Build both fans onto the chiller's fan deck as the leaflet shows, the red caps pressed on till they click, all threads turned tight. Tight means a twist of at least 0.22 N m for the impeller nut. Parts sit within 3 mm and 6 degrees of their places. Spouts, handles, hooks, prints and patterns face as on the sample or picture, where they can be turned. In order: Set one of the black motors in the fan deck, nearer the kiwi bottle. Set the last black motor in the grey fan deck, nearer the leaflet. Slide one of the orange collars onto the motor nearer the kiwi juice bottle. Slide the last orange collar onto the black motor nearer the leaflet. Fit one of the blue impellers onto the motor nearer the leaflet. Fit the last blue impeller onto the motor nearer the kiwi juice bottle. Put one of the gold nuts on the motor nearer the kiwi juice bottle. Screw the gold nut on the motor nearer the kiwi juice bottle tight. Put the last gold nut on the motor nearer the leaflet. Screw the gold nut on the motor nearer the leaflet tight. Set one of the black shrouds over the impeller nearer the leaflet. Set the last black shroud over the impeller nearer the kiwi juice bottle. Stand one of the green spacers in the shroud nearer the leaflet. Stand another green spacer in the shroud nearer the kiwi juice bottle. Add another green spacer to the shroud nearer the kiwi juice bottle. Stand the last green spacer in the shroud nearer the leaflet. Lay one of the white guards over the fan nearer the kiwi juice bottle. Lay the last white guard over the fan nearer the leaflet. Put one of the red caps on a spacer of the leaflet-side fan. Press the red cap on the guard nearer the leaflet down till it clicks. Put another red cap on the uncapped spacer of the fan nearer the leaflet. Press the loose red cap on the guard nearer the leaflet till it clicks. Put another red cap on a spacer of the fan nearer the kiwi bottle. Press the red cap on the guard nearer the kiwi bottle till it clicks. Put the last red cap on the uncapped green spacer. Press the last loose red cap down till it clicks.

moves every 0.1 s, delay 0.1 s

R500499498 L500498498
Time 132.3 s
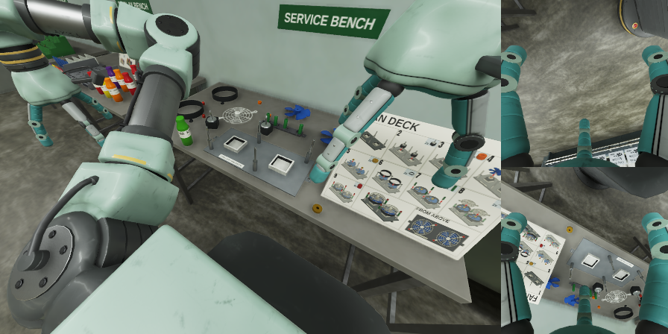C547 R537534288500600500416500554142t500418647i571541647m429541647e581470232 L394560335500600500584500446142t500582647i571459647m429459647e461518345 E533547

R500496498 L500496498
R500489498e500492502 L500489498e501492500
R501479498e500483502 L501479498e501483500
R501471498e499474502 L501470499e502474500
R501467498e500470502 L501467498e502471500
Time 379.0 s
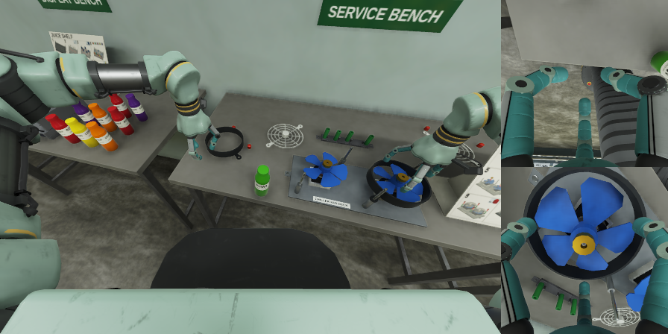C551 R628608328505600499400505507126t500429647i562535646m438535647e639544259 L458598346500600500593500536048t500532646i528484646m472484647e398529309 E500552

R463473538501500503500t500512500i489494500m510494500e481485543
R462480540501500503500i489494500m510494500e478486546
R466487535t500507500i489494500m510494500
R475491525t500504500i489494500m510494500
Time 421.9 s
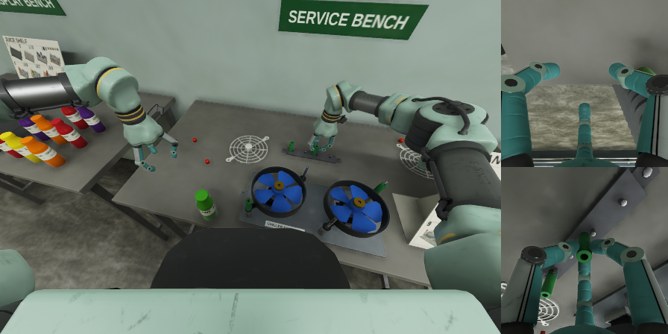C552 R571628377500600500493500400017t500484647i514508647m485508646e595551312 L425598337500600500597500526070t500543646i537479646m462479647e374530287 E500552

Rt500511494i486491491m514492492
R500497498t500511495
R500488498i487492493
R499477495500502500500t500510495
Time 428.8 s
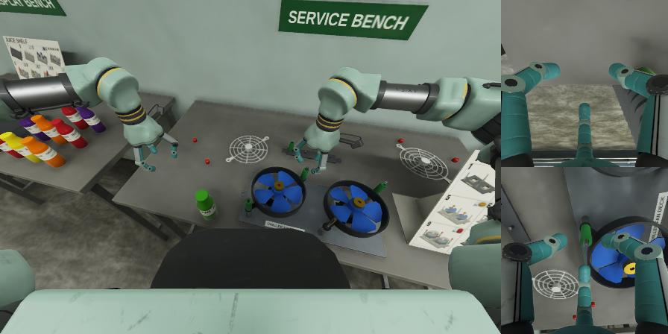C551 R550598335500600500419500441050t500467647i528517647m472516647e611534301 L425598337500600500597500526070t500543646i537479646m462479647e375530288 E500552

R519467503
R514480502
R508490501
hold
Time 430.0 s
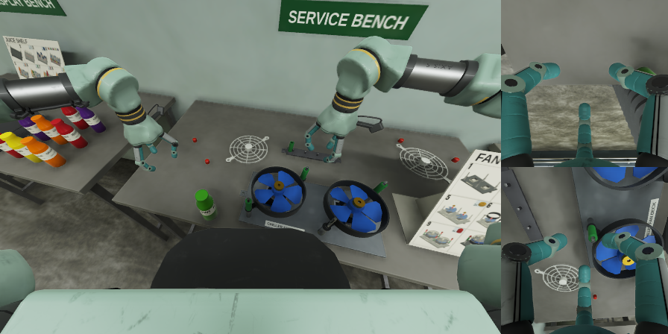C551 R555590336500600500419500441051t500467647i529517647m471516647e613529297 L425598337500600500597500526070t500543646i537479646m462479647e374530288 E500552

hold
hold
B500500498
B499501493
B497502484
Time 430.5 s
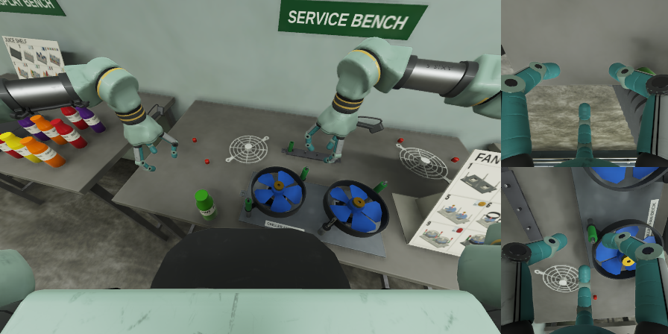C551 R555590336500600500419500441051t500467647i529517647m471516647e613529298 L425598337500600500597500526070t500543646i537479646m462479647e374530288 E500552

B495504475
B494505467
B493506459
B492506451
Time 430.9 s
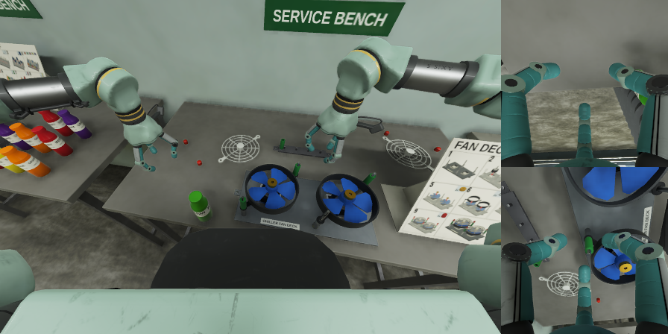C552 R555590336500600500419500441051t500467647i529517647m471516647e613529299 L425598337500600500597500526070t500543646i537479646m462479647e374530286 E500552

B491507444
B490509438
B489510432
B488511427
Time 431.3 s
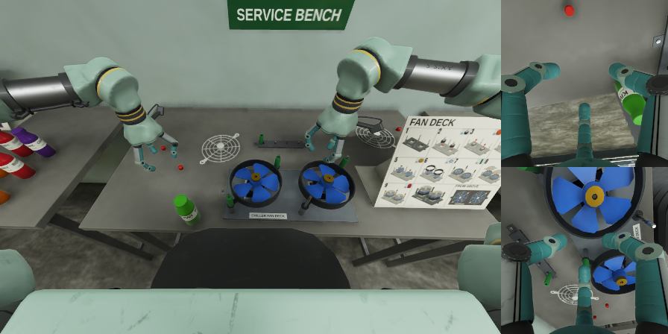C552 R555590336500600500419500441051t500467647i529517647m471516647e613529297 L425598337500600500597500526070t500543646i537479646m462479647e374530287 E500552

B487511423
B486512419
B486512416
B486512414
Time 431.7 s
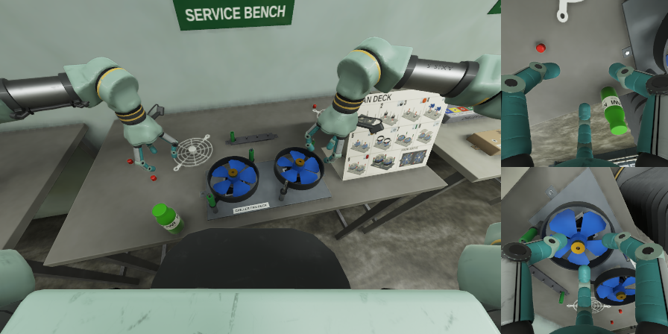C551 R555590336500600500419500441051t500467647i529517647m471516647e614529297 L425598337500600500597500526070t500543646i537479646m462479647e374530288 E500552

B486512413
B486512413
B486513414
B486512416
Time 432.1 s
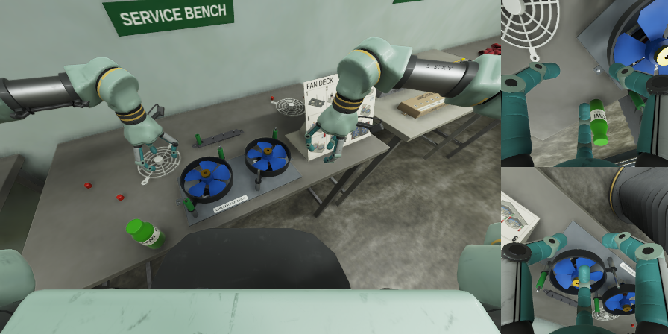C551 R555590336500600500419500441051t500467647i529517647m471516647e613529297 L425598337500600500597500526070t500543646i537479646m462479647e374530288 E500552

B486512418
B487511422
B488511426
B489510431
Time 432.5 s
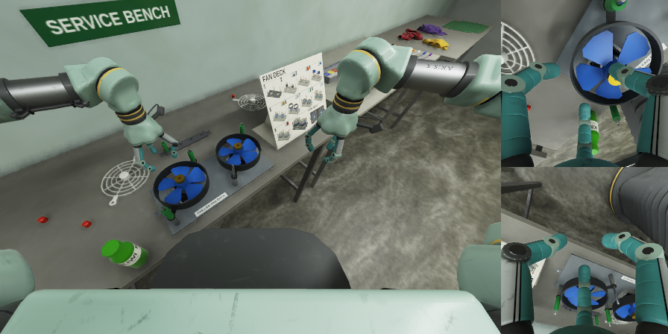C551 R555590336500600500419500441051t500467647i529517647m471516647e612529301 L425598337500600500597500526070t500543646i537479646m462479647e373530285 E500552

B489509436
B490508443
B491507450
B493506457
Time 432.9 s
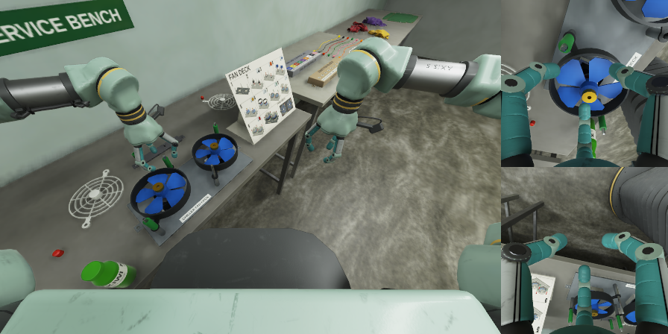C551 R555590336500600500419500441051t500467647i529517647m471516647e612529300 L425598337500600500597500526070t500543646i537479646m462479647e374530286 E500552

B494505465
B496504473
B497502482
B499501491
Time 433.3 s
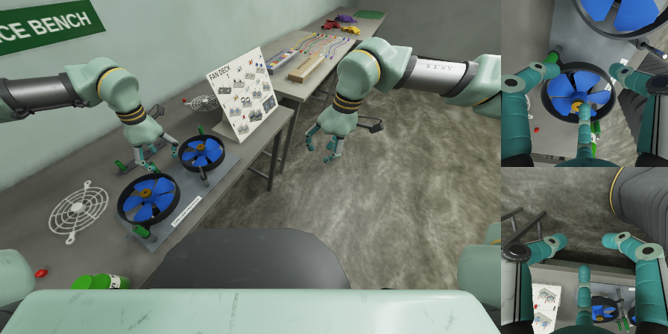C551 R555590337500600500419500441051t500467647i529517647m471516647e613529299 L425598337500600500597500526070t500543646i537479646m462479647e374530287 E500552

hold
hold
hold
hold
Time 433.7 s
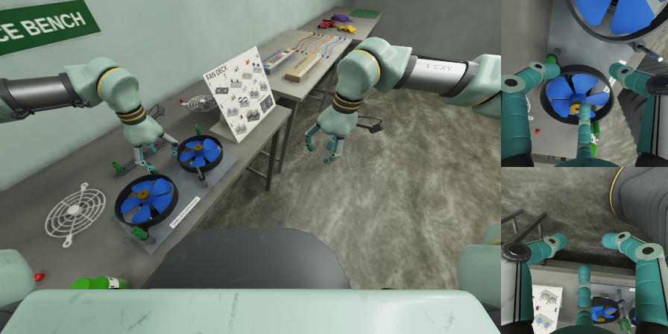C552 R555590336500600500419500441051t500467647i529517647m471516647e613529297 L425598337500600500597500526070t500543646i537479646m462479647e374530288 E500552

L499498499m501500500
L491495501t500491500i492504500m508504500
L479493504500499500500t500488500i490506500m511506500
L460495509500498500500t500488500i490506500m511506500
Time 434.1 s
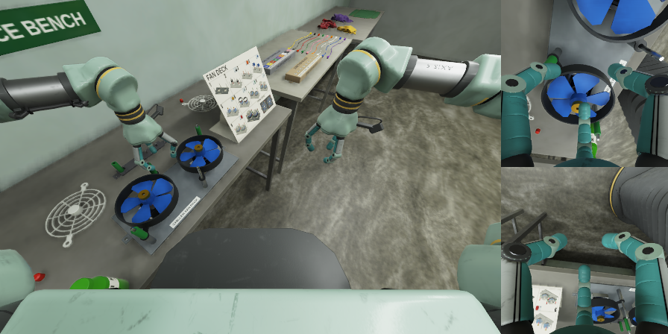C551 R555590336500600500419500441051t500467647i529517647m471516647e614529297 L424598337500600500597500526063t500539646i534480646m466480647e374530288 E500552

L443499513500496500500t500490500i490506500m510506500
L432505516500495500500t500497499i496502499m505503498
L426508517500494500500t500498500i499501500m502502500
L425511518500494500500t500498499i498501499m503502499
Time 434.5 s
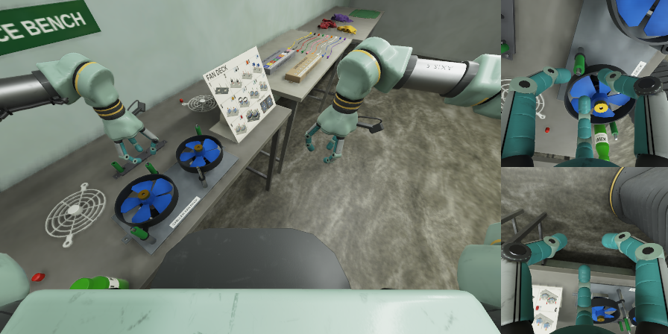C551 R555590336500600500419500441051t500467647i529517647m471516647e614529297 L404598342501600500595499531040t500528646i524486646m476486646e369532281 E500552

L425513518500494501500t500493498i492505497m509505497
L426517518501494501500t500500501i499500500m501500500
L428519517501494501500t500496499i494503498m506503498
L430525516501494501500t500502501i502499502m496498502
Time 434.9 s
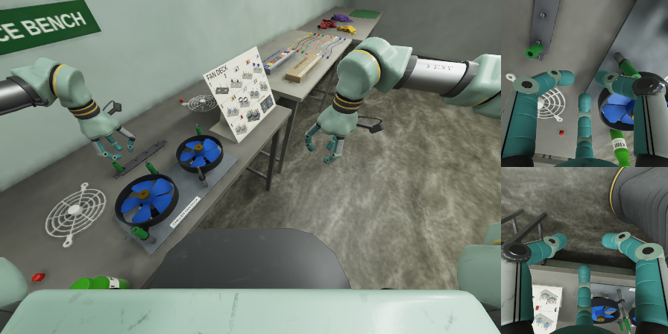C551 R555590336500600500419500441051t500467647i529517647m471516647e614529297 L384603348501600500593499536031t500525646i521488645m481489645e368534279 E500552

L434529515501494501500t500497499i497502499m503502499
L447532512t500502501i503499502m496498502
L462531508500497501500
L479523504
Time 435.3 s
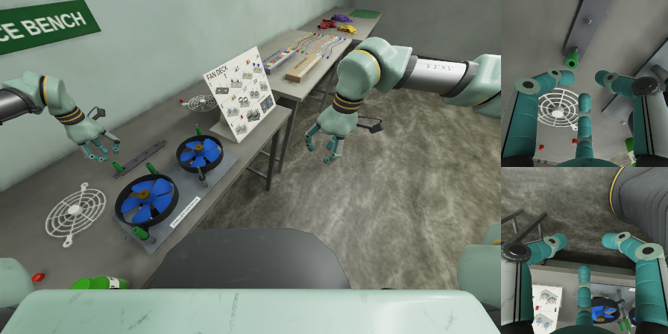C551 R555590336500600500419500441051t500467647i529517647m471516647e614529297 L363613353501600500591499541033t500525646i521488646m479488646e370541283 E500552

Li501499501
hold
hold
hold
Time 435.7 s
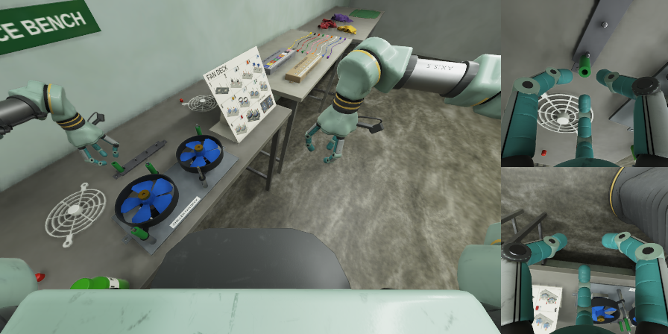C551 R555590336500600500419500441051t500467647i529517647m471516647e614529297 L361617354500600500591500542035t500526646i522487647m478487647e370543285 E500552

hold
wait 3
L503498499
hold
hold
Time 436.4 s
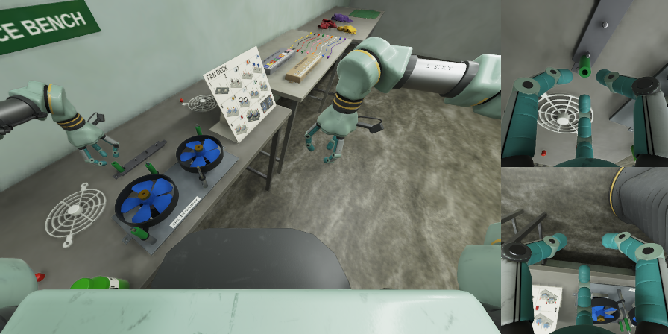C551 R555590336500600500419500441051t500467647i529517647m471516647e614529297 L361617354500600500591500542035t500526646i522487647m478487647e370543285 E500552

hold
hold
L501505498
L501512498
L501522498
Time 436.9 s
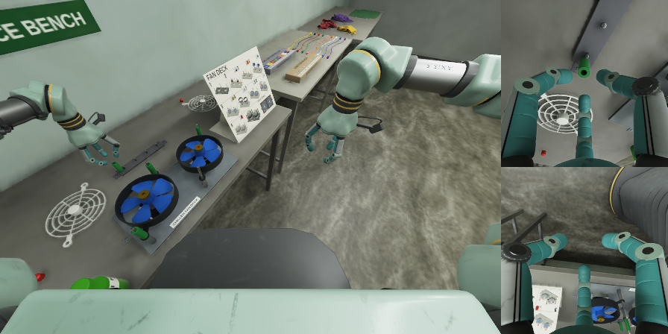C551 R555590336500600500419500441051t500467647i529517647m471516647e614529297 L361618354500600500591500542035t500526646i522487647m478487647e370544285 E500552

L501527499t500497500i496502500m504502500
L501525499t500489500i489506500m510506500
L501519499t500489500m510506500
L501510499t500498500i497502499m503502499
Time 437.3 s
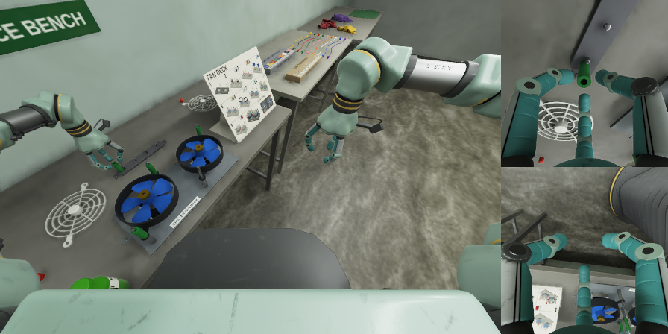C551 R555590336500600500419500441051t500467647i529517647m471516647e614529297 L361625354500600499591500542029t500522646i519489647m481489647e371547286 E500552

Lt500495498i492505496m509505496
L501501498t500491496i487507493m513507493
Lt500488495i485509492m515508492
hold
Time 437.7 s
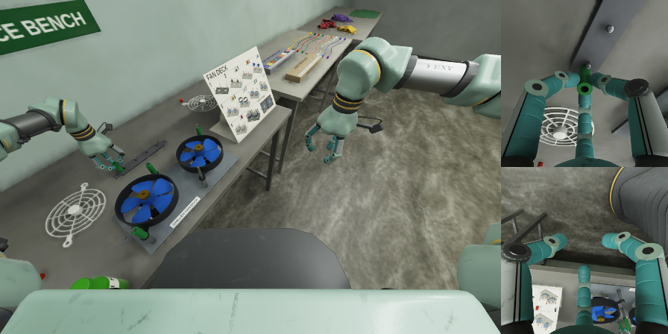C551 R555590336500600500419500441051t500467647i529517647m471516647e614529297 L361628354500600500591500542014t500515646i513493646m487493645e371549286 E500552

hold
L501487498
L503475498
L510457497501499500500
L520446495
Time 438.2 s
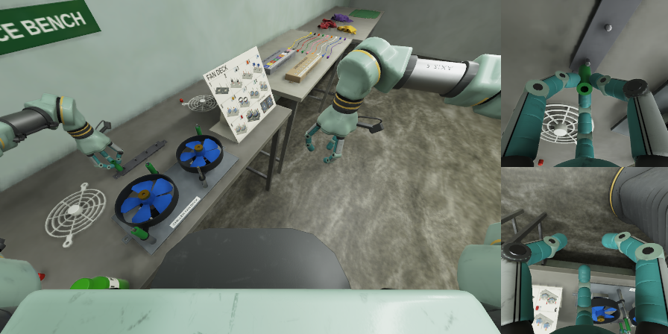C552 R555590336500600500419500441051t500467647i529517647m471516647e614529297 L362623354500600500591500542014t500516646i513493646m487493645e371546285 E500552

L533441492500498500500
L544443489500497500500
L554450487500496500500e499472494
L559456486500496500500
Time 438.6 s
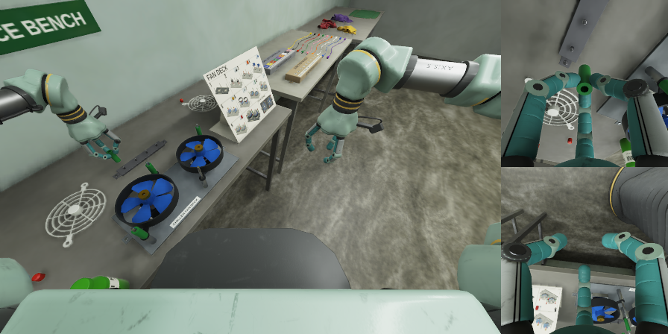C551 R555590336500600500419500441051t500467647i529517647m471516647e614529297 L371607352500600500590500544014t500516646i513493646m487493645e369539282 E500552

L564462485499496500500
L566467485499496500500
L568471484499496500500
L569475484500496500500
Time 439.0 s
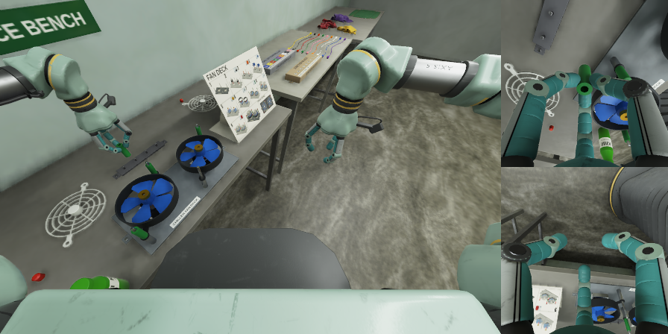C551 R555590336500600500419500441051t500467647i529517647m471516647e614529297 L393595347500600500587500548014t500516646i513493646m487493645e369531280 E500552

L571478484500497500500i485507492
L572480484500497500500
L572483483500497500500
L572486483500496499500
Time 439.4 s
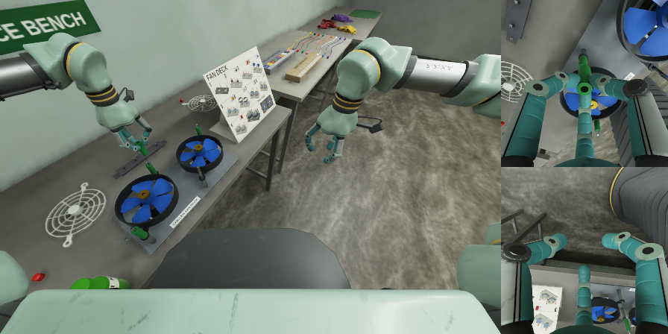C551 R555590336500600500419500441051t500467647i529517647m471516647e614529297 L414589343499600500586500552014t500515646i513493646m487493645e373527285 E500552

L572489483500496499500
L572492483500496499500
L572496484500496500500m514506493
L570500484
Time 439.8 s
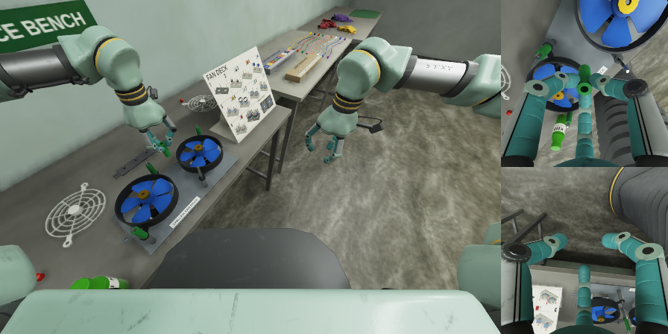C551 R555590336500600500419500441051t500467647i529517647m471516647e614529297 L436586338499600501583500555014t500515646i513493646m487493645e381525294 E500552

L560507486499497499500
L546511489
L528510492
hold
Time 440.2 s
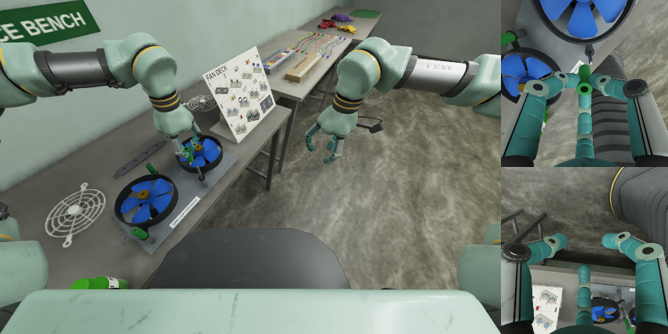C552 R555590336500600500419500441051t500467647i529517647m471516647e613529297 L452589335500600500582500557014t500515646i513492646m487493646e390526302 E500552

hold
hold
hold
Li486508492m515505493
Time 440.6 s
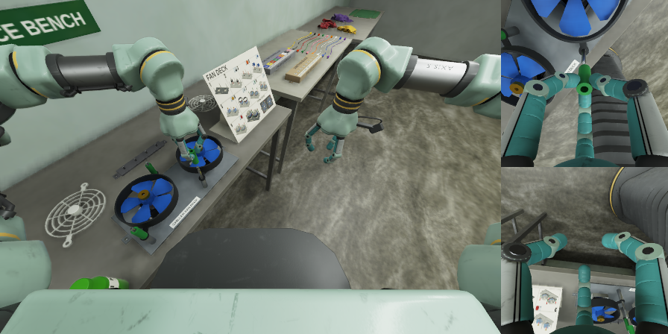C551 R555590336500600500419500441051t500467647i529517647m471516647e613529297 L454590334500600500582500557014t500515646i513492646m487493646e391526302 E500552

hold
hold
L499499499
L498500499
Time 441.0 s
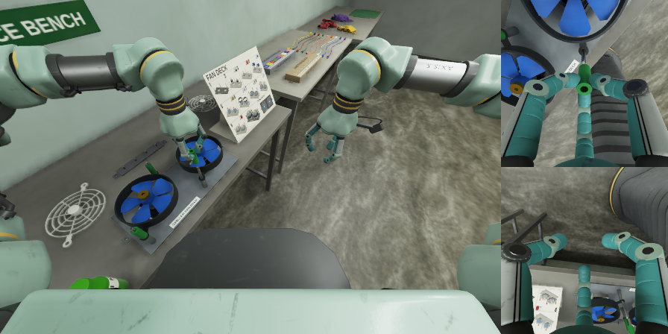C551 R555590336500600500419500441051t500467647i529517647m471516647e613529297 L454590334500600500582500557014t500515646i513493646m488492646e391526302 E500552

hold
hold
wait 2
L500500499
L500502499500500501500
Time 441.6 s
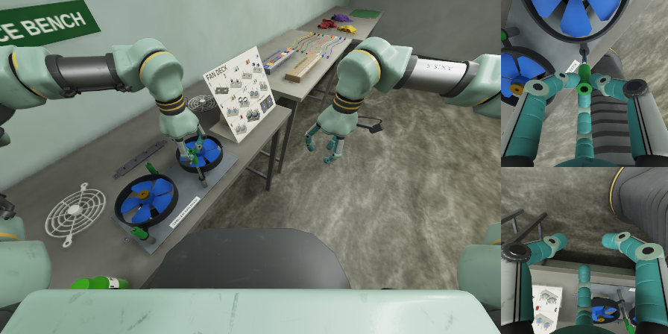C551 R555590336500600500419500441051t500467647i529517647m471516647e613529297 L453590335500600500582500557014t500515646i513493646m488492646e390526302 E500552

L500504499
L500506499
L500507499
L500507499
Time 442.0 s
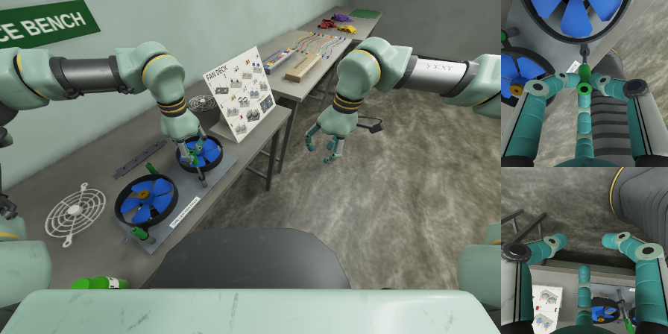C551 R555590336500600500419500441051t500467647i529517647m471516647e613529297 L453592335499600499582501557014t500515646i513493646m488492646e391527303 E500552

L500507499
L500507499i485507492m514507492
L500507498500500501500
L500507498
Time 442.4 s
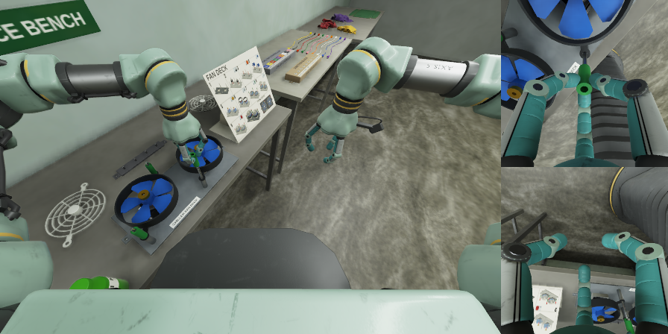C551 R555590336500600500419500441051t500467647i529517647m471516647e613529297 L453594335499600499582501557014t500515646i513493646m488493646e391528303 E500552

L500507498
L500507499
L500507499
hold
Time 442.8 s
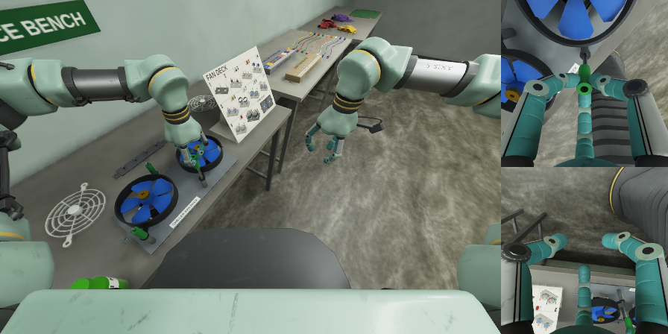C551 R555590336500600500419500441051t500467647i529517647m471516647e613529297 L453597335499600499582502557014t500515646i513493646m487493646e391530304 E500552

hold
hold
hold
L500508499
L500518499
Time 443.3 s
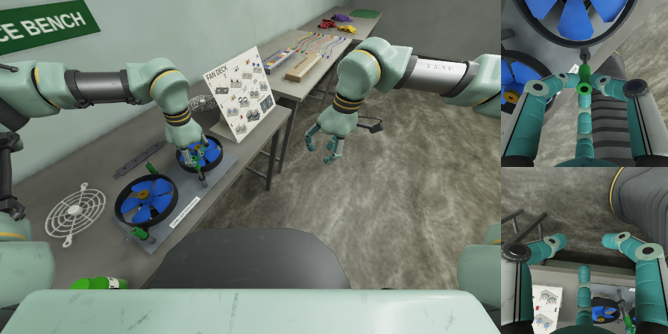C551 R555590336500600500419500441051t500467647i529517647m471516647e613529297 L453598335498600499582502557014t500515646i513493646m487493646e391531304 E500552

L500528499
L500533498e502519505
L499531499e502516504
L500527498
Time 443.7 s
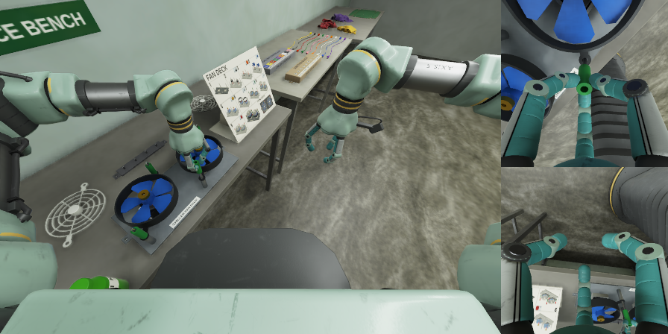C551 R555590336500600500419500441051t500467647i529517647m471516647e613529297 L453605335498600499582502557014t500515646i513493646m487493646e391535305 E500552

L500518498
L500511498t500493497i488505494m512504494
L500505499t500498499i496502498m504501498
L499503499t500501500i501500500m499500500
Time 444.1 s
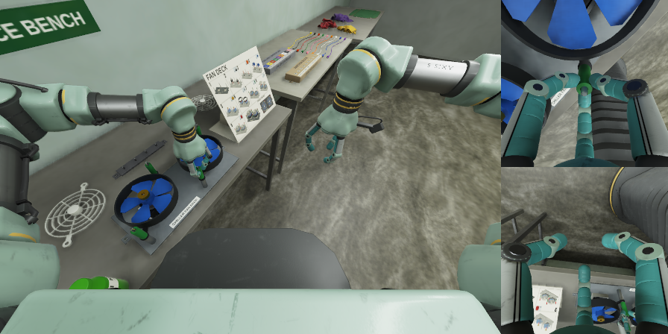C552 R555590336500600500419500441051t500467647i529517647m471516647e613529297 L453612335498600499582502557014t500515646i513492646m487493646e392538306 E500552

Lt500502500i502499500m498499500
Lt500503500i503498500m497499500
Lt500504500i503498500m497498500
Lt500508500i507496500m493495500
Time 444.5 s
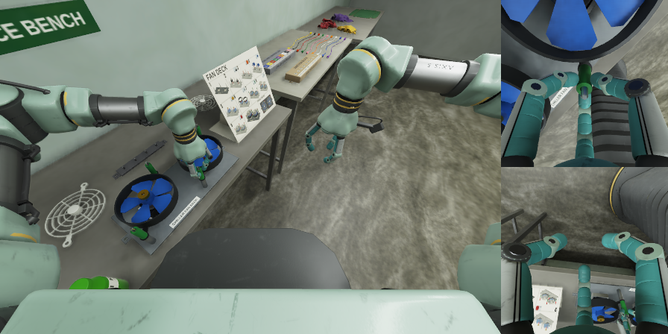C551 R555590336500600500419500441051t500467647i529517647m471516647e613529297 L453613335499600499582502557019t500518646i515491646m485492646e392539306 E500552

L500499499
hold
L500497499t500502501m497499501
L500487498
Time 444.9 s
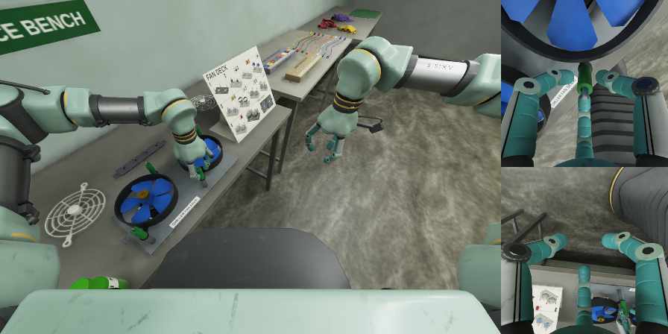C551 R555590336500600500419500441051t500467647i529517647m471516647e613529297 L453613335498600499582502557034t500525646i522488646m479487646e392539306 E500552

L500474498t500505500i505497500m495497500
L498456498500499500500t500507500i506496501m494496500
L492443497500497500500t500506500
L477442493500492500500i503498500
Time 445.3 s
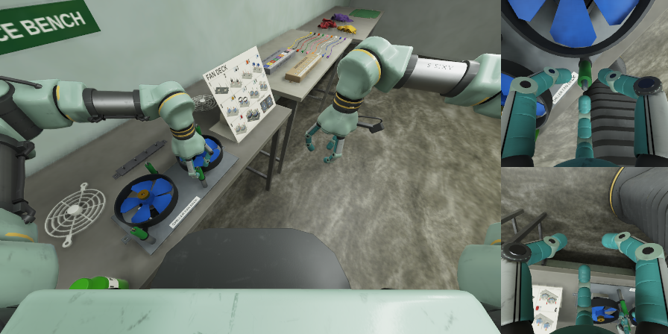C552 R555590336500600500419500441051t500467647i529517647m471516647e613529297 L453607335498600499582502557042t500529646i525486646m475486646e391535305 E500552

L459451489500485500500
L443467485500477500500
L433483483500471500500
L428496482500468500500
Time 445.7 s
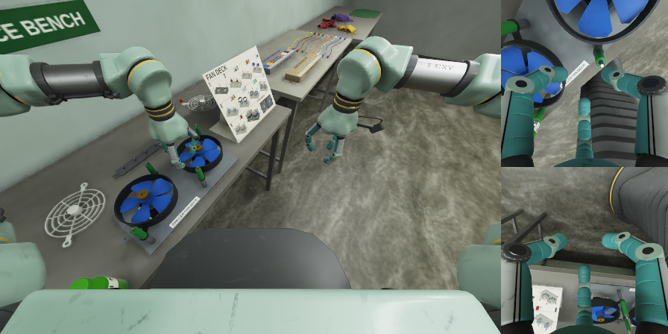C551 R555590336500600500419500441051t500467647i529517647m471516647e613529297 L441591332499600499571501570049t500532647i528484646m472483647e379527293 E500552

L426505482500466500500
L427511482500466500500
L428514482500466500500
L429517482500466500500
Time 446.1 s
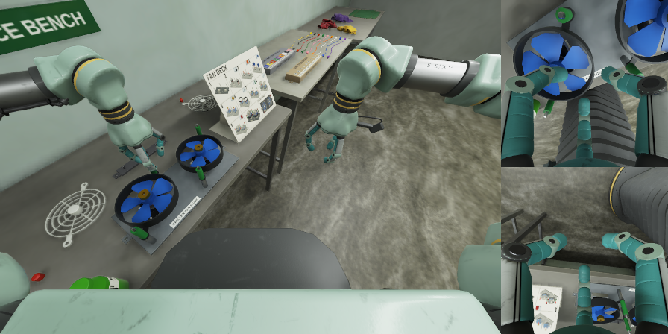C551 R555590336500600500419500441051t500467647i529517647m471516647e614529297 L421592328500600499546501589049t500532647i528484646m472483647e369530281 E500552

L430519482500465501500
L430521482500465501500
L431523482500465501500
L431524482500466501500
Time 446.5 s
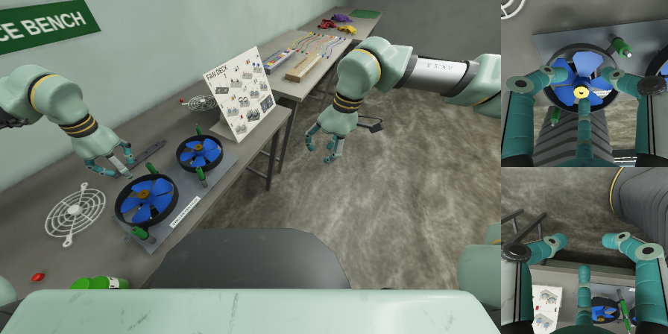C551 R555590336500600500419500441051t500467647i529517647m471516647e614529298 L397598322500600499506501600049t500532647i528484646m472483647e358539261 E500552

L431525483500466501500
L432526483500466501500
L432527483501466501500
L433528483501466501500
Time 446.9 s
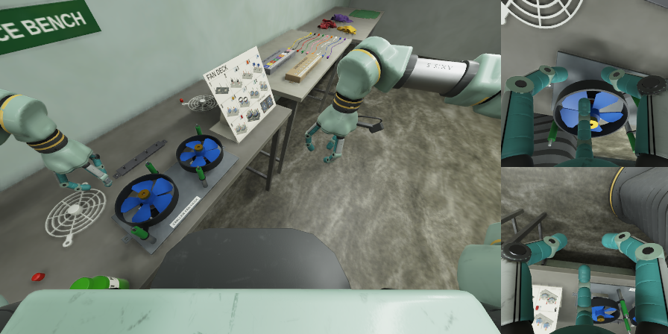C551 R555590337500600500419500441051t500467647i529517647m471516647e614529298 L375607317500600499470501595049t500532647i528484646m472483647e355545249 E500552

L433529482501466500500
L434530482501467500500
L436530483501469501500
L445527486500475501500
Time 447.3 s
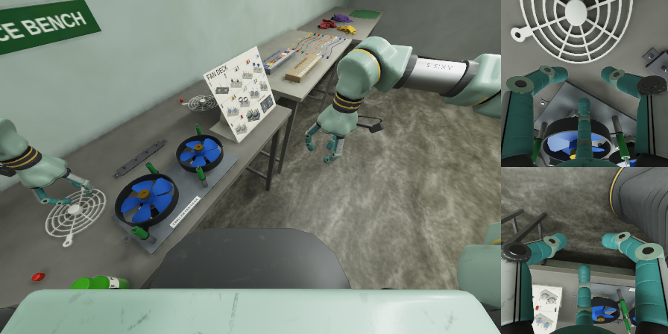C551 R555590337500600500419500441051t500467647i529517647m471516647e614529298 L355616313501600500438501579049t500532647i528484646m472483647e354548242 E500552

L457523489500482501500
L473515493
L487507495501495501500
hold
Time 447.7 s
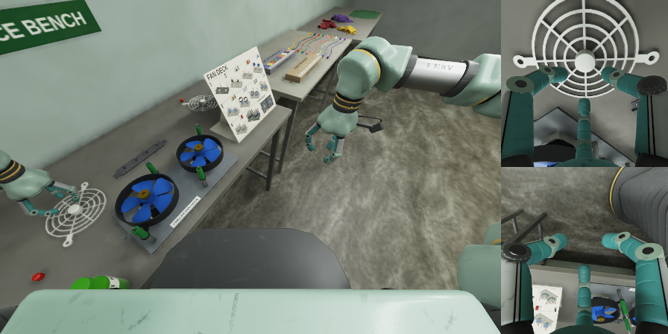C551 R555590337500600500419500441051t500467647i529517647m471516647e614529298 L342623310501600500425501566049t500532647i528484646m472483647e354549242 E500552

hold
L501498499
hold
L501500500
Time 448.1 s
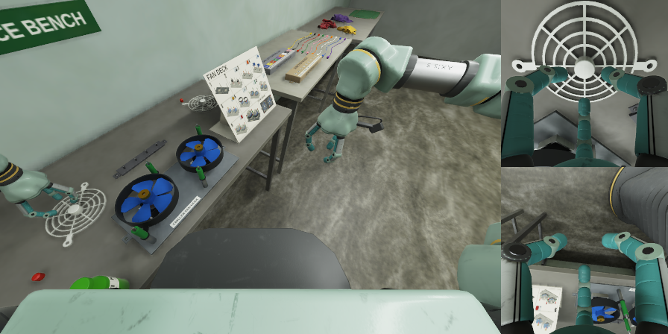C551 R555590337500600500419500441051t500467647i529517647m471516647e614529298 L341624309500600500423500564049t500532647i528484646m472483647e354549241 E500552

L501506500
L501515500
L502525499
L502531499t500496500i497502500m504502500
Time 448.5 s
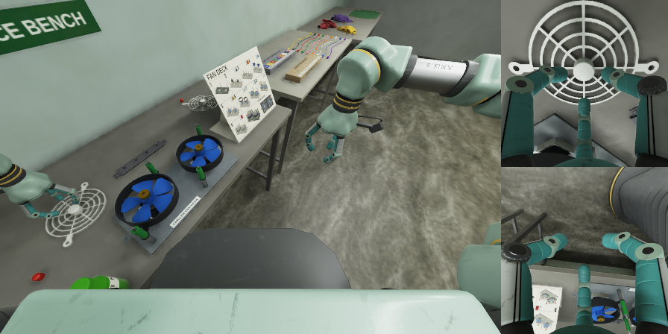C551 R555590337500600500419500441051t500467647i529517647m471516647e614529298 L341627310500600500424500564049t500532647i528484646m472483647e354549242 E500552

L502529499t500488500i490506500m510506500e501502515
L501522499t500488500m510506500e501501514
L501512499t500497499i497502499m504503499
L501505499500500500500t500493497i490506496m510506496
